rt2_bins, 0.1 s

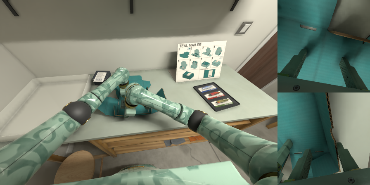R 414 37 64, 17 28 -94, -98 2 -18, 50. L 563 46 15, 0 1 -100, 100 -1 0, 69. Base. Head -6 49. Camera 129 -8 549, 66 -7 -75, -10 -99 0

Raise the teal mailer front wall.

0 129 128 126 137 137 129 194 128 128 128 128 128 128 94 128 128 128 128 128
